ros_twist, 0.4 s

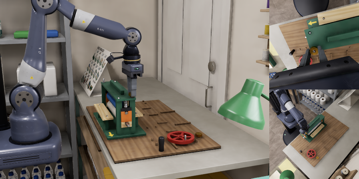R 463 -60 1080, 0 0 -100, -7 100 0, 27. Base. Camera 111 -1284 1415, 28 93 -25, 96 -29 -1

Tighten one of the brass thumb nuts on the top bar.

twist: {linear: {x: 0.000, y: 0.000, z: -0.001}, angular: {x: 0.00, y: 0.00, z: -0.01}}
gripper: {position: 0.042}
cmd_vel: {linear: {x: 0.000, y: 0.000}, angular: {z: 0.000}}
